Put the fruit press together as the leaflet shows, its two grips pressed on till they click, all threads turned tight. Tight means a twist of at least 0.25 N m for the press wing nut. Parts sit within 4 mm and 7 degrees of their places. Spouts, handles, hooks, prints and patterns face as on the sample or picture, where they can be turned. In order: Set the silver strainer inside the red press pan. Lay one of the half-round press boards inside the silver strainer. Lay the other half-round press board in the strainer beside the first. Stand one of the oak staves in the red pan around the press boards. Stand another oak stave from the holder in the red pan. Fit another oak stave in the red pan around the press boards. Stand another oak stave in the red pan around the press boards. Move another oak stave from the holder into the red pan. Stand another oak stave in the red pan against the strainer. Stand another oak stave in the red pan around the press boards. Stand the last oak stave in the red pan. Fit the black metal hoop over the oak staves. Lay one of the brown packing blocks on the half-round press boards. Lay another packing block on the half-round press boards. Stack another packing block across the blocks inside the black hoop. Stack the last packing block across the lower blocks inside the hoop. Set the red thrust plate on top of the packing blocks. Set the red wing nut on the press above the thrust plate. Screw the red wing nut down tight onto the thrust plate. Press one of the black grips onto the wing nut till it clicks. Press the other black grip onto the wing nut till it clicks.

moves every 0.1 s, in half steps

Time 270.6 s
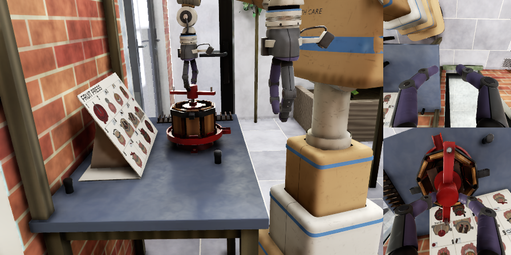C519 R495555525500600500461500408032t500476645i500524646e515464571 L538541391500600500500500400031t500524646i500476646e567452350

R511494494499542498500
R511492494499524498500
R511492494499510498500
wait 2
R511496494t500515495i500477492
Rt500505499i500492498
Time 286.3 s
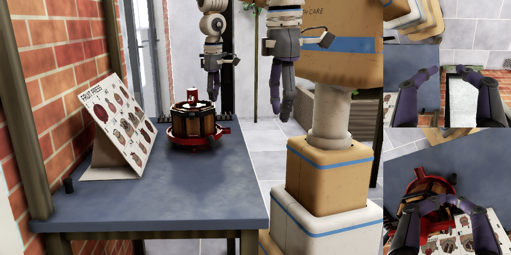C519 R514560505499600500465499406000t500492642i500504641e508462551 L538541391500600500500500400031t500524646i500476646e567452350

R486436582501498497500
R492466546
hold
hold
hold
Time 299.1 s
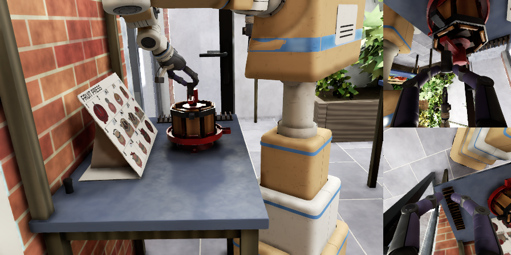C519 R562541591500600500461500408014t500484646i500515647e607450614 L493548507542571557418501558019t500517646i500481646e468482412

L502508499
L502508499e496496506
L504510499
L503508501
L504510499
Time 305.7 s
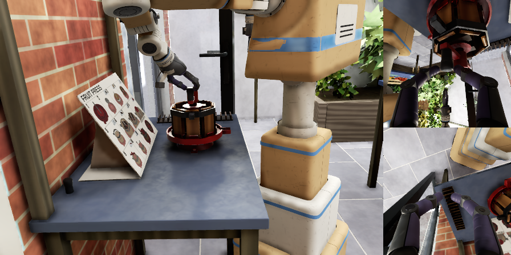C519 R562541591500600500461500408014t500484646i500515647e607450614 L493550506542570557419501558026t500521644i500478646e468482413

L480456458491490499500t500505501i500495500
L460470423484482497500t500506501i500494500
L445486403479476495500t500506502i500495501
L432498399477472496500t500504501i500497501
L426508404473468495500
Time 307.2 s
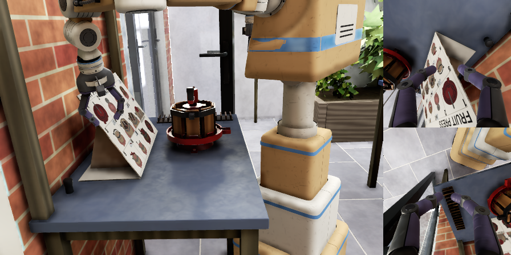C519 R562541591500600500461500408014t500484646i500515647e607450614 L434560452499595530412514454039t500528646i500472647e476483399

L396556466487452511500
L402568473489456511500
L411574480491460510500
L427580487493466509500
L446578492495474510500
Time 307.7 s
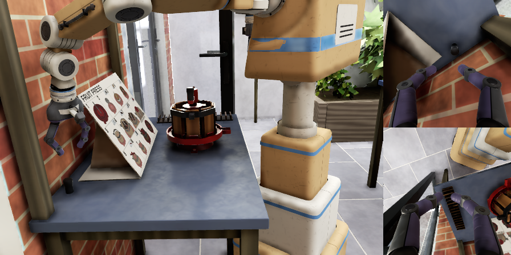C519 R562541591500600500461500408014t500484646i500515647e607450614 L410578446485597519434504425039t500528646i500472647e467486413

L471564496497482510500
L489544498498488507500
L499524498
L502506499499498503500
hold
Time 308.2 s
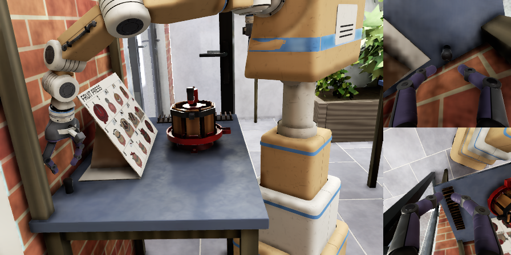C519 R562541591500600500461500408014t500484646i500515647e607450614 L405588445479596516441501419039t500528646i500472647e466491418

L503496501
hold
hold
hold
L504494500
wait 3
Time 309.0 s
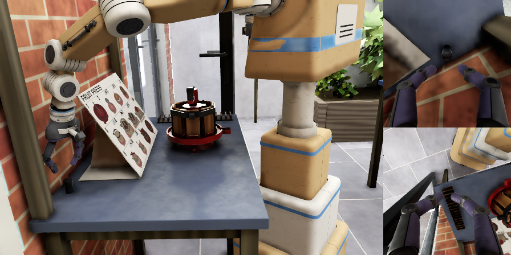C519 R562541591500600500461500408014t500484646i500515647e607450614 L405588445479596516441500419039t500528646i500472647e466491418

L503514501
L503530501
L504540500
L505538502498500501500
L504530500
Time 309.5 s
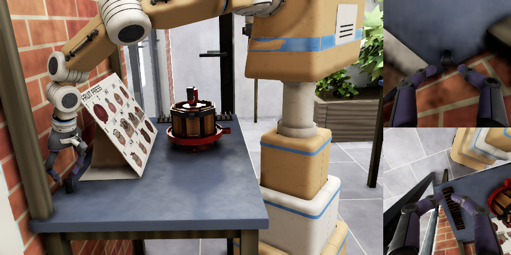C519 R562541591500600500461500408014t500484646i500515647e607450614 L405596445479597515441500419039t500528646i500472647e465496421

L503522501t500494500i500506500
L502512499t500488500i500512500
L504504500t500491500i500509500
Lt500495499i500508498
Lt500491496i500516494
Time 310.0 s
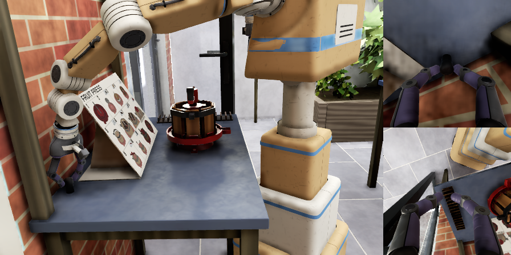C519 R562541591500600500461500408014t500484646i500515647e607450614 L405600445479597515441500419023t500519646i500480647e465498423

Lt500484493i500525489
Lt500484493
L504492499t500483493i500525489
L506470500
L511444500
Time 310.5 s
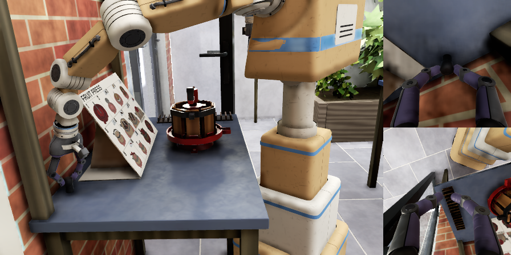C519 R562541591500600500461500408014t500484646i500515647e607450614 L406598445479597515441500419020t500518645i500482646e465497422

L533418496500502500500
L559404493500504500500
L581398500499506498500
L593404508
L596412524
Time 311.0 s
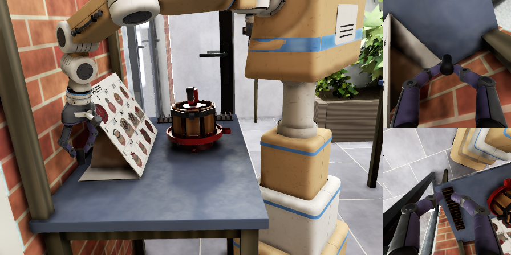C519 R562541591500600500461500408014t500484646i500515647e607450614 L420576445479597515439499421020t500518645i500482646e473486403

L599414536
L595422550499500496500
L593426559499498496500
Re497500499 L588434570499496496500e474472533
L587438578499496496500e464464552
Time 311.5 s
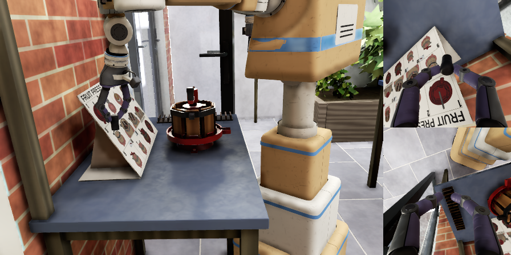C519 R562541591500600500461500408014t500484646i500515647e607450614 L443557458479597515440499420020t500518645i500482646e476482400

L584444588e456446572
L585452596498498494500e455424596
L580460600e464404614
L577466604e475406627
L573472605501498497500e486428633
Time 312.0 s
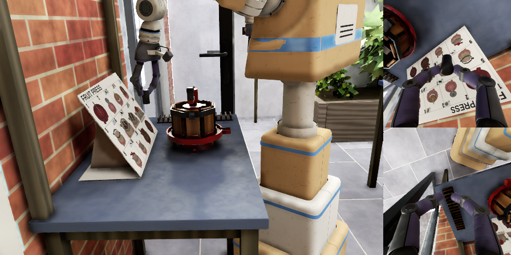C519 R562541591500600500461500408014t500484646i500515647e606450614 L463546482480597513441499419020t500518645i500482646e467463424

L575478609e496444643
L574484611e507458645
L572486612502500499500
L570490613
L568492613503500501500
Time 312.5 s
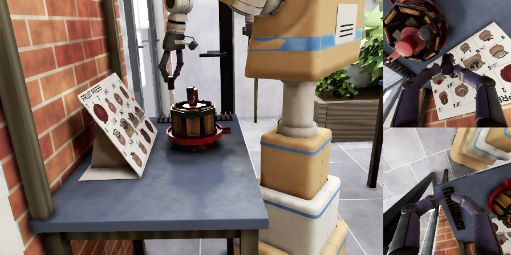C519 R562541591500600500461500408014t500484646i500515647e606450614 L480542510480597513442499418019t500518645i500482646e469452460

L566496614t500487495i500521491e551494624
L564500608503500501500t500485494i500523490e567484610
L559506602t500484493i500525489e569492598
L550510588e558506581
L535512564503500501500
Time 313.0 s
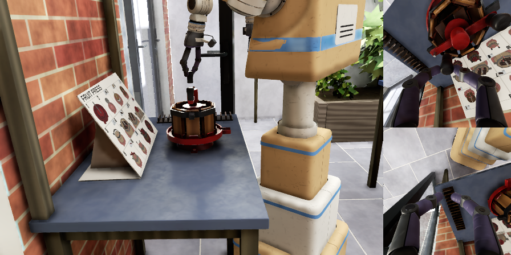C519 R563541591500600500461500408014t500484646i500515647e607450614 L496543538479597513443499418019t500518645i500482646e485450488

L519512540
L508508516
Lt500489496i500517493
Lt500494498i500511496
hold
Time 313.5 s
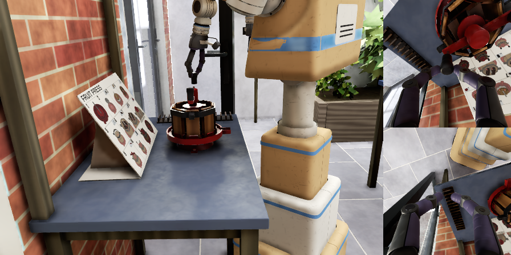C519 R562541591500600500461500408014t500484646i500515647e606450614 L498545544479597514443499418020t500518645i500482646e489453493

L501498497t500493498
hold
L500500496502500499500t500487495i500519492
L498504494t500479491i500529486
L497508493502502499500t500478490i500531485
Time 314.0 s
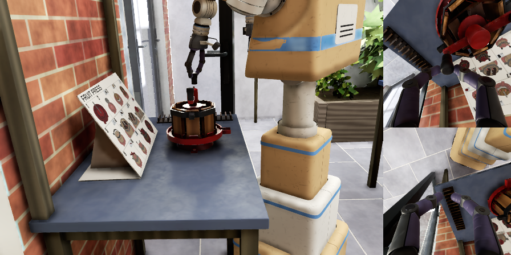C519 R563541591500600500461500408014t500484646i500515647e607450614 L498546544479597515443500418019t500518645i500482646e488453493

L497508493t500478490i500531484
L498508494502500499500
L501510497
L501510497
L501508497
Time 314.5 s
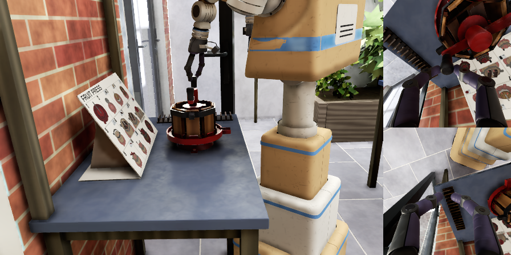C519 R562541591500600500461500408014t500484646i500515647e607450614 L498549543479597516442501418019t500518645i500482646e487455493

L501510497t500476489i500534482
L501510497t500478490i500531484
L501508497
hold
hold
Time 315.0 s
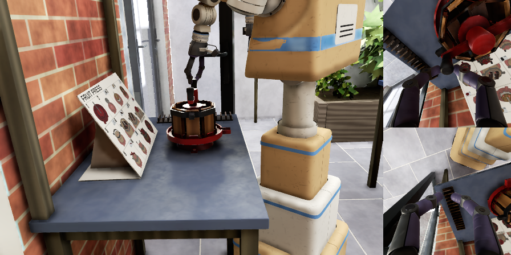C519 R562541591500600500461500408014t500484646i500515647e607450614 L498552543479597516442501418019t500518645i500482646e487457494

hold
L501504497
L501512497
L501516497
L503518497t500474487i500537480
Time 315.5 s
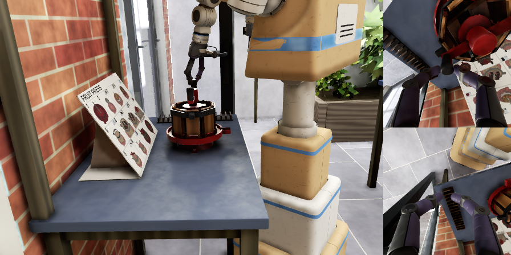C519 R563541591500600500461500408014t500484646i500515647e607450614 L497553543479596516442501418018t500517645i500483645e486457494

L503520497t500470483i500543473
L503524497t500467480i500547467
Lt500463476i500551461
Lt500460473i500553456
Lt500459472i500555453
hold
L505518496
L505510496
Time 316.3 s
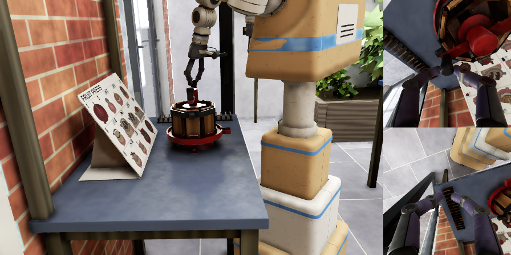C519 R562541591500600500461500408014t500484646i500515647e606450614 L497553543479596516443501418017t500517644i500483644e486458494

L505504496
L505498496
L505494496
L505494496
L505494496
hold
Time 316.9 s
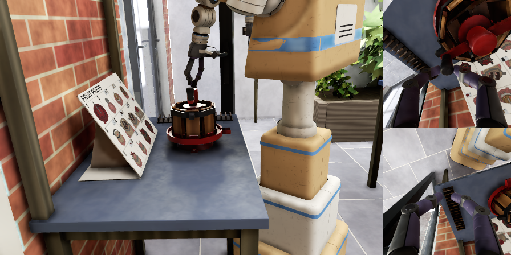C519 R562541591500600500461500408014t500484646i500515647e607450614 L497553543479597516442501418017t500517644i500483645e486458494

hold
L505496496t500477489i500534482
Lt500500499i500501500
Lt500502500i500498500
L503492497t500503500i500497500
L500470496
L492446495499500498500t500499500i500500499e503464480
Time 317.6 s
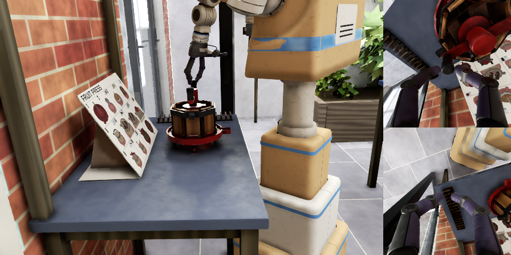C519 R563541591500600500461500408014t500484646i500515647e607450614 L498551543479597516442501418025t500522644i500480646e486456493

L460428485496500495500t500513501i500486501
L423428476493500492500t500516501i500483501
L391438466491500486500t500514501i500485501
L377456463487500483500
L373474462487500483500i500496500
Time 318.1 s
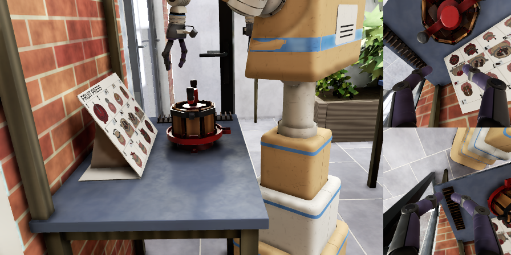C519 R562541591500600500461500408014t500484646i500515647e607450614 L478535537488599510442501418057t500537646i500464646e480449479

L373484462487500483500t500501500
L384500464489500487500t500501500
L399510470492500490500
L430522477494500496500
L461526487
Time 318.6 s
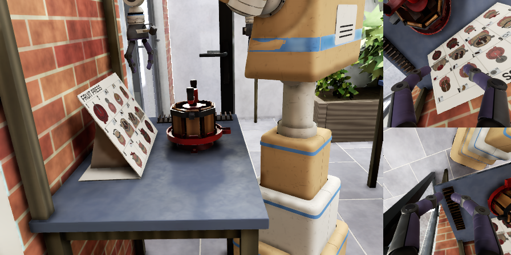C519 R562541591500600500461500408014t500484646i500515647e607450614 L450536530500600501443501418059t500538646i500462646e477454480

L485518493498500501500
hold
hold
L503498497
hold
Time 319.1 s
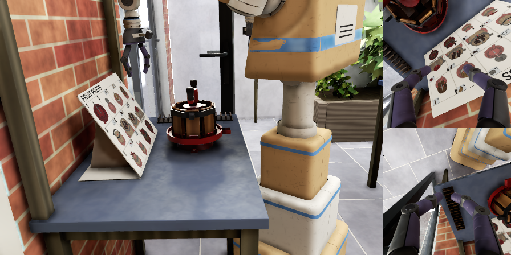C519 R562541591500600500461500408014t500484646i500515647e607450614 L448539529500600500443500418059t500538646i500462646e477456481

hold
L502500495
hold
hold
L502498495
hold
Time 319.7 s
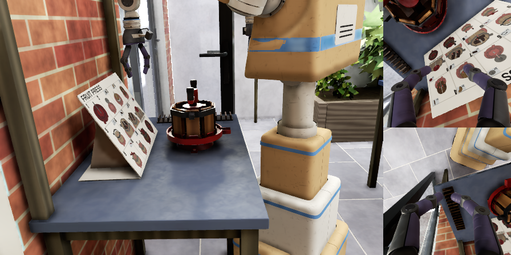C519 R562541591500600500461500408014t500484646i500515647e607450614 L448539528500600500443500418059t500538646i500462646e476456481

hold
Rt500490500i500510500
Rt500479500i500521500
hold
hold
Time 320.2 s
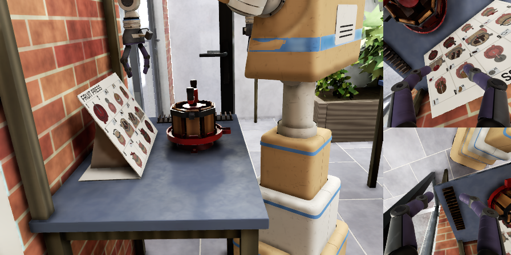C519 R562541591500600500461500408051t500465646i500533647e607450614 L448539528500600500443500418059t500538646i500462646e476456481

hold
hold
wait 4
R500498496
hold
hold
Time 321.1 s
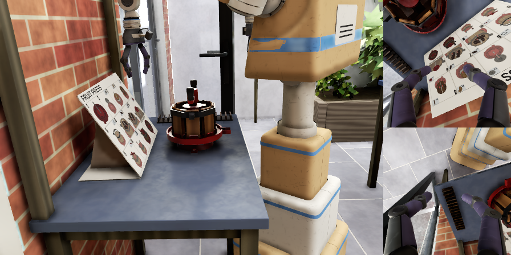C519 R562541591500600500461500408055t500464646i500536647e606450614 L448539528500600500443500418059t500538646i500462646e476456481

hold
hold
hold
hold
hold
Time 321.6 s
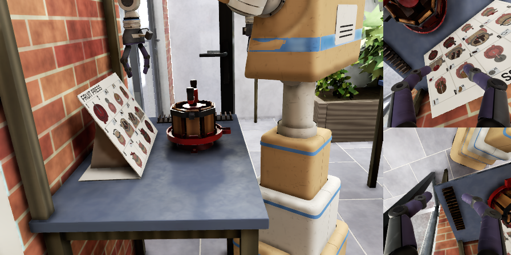C519 R562541591500600500461500408055t500464646i500536647e606450614 L448539528500600500443500418059t500538646i500462646e476456481

hold
hold
hold
hold
hold
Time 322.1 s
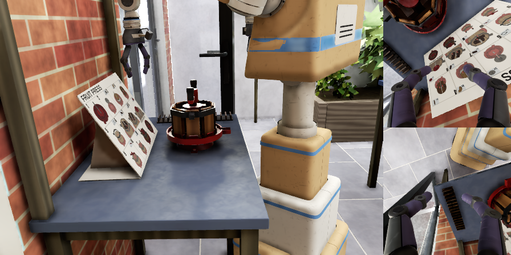C519 R562541591500600500461500408055t500464646i500536647e606450614 L448539528500600500443500418059t500538646i500462646e476456481

done
